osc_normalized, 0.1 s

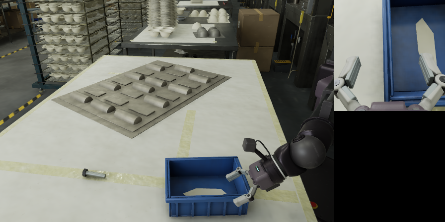R 983 134 886, 68 -46 -57, -57 -82 0, 70. Camera 1385 450 1364, -50 -73 -47, -82 58 -2

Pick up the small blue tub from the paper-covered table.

[0.058, -0.036, -0.030, 0.029, 0.041, 0.000, -1.00]
